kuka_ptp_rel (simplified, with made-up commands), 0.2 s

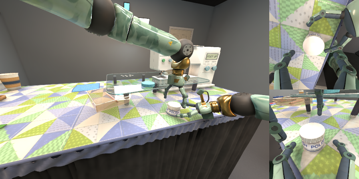R joints 60 18 -77 52 139 -55 -6, 464 43 20, -3 93 -37, 100 4 0, 72, tips 0 -41 96, 0 42 96. L joints 95 22 -110 79 -84 71 -70, 453 67 60, 0 0 -100, -58 -82 0, 75, tips 0 43 96, 0 -42 97. Torso joints 491. Camera 115 46 211, 82 46 -33, 49 -87 0

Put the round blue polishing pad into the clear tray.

R: PTP_REL {A1 0.01, A2 4.85, A3 1.35, A4 3.35, A5 -0.17, A6 -2.18, A7 0.54}
R: GRIP(72.7)
L: PTP_REL {A1 4.42, A2 4.23, A3 0.75, A4 8.98, A5 0.41, A6 2.39, A7 4.74}
L: GRIP(78.6)
L: SET_thumb({thumb_x 0.0, thumb_y 2.1, thumb_z 0.6})
L: SET_index({index_x 0.0, index_y -1.3, index_z 0.0})
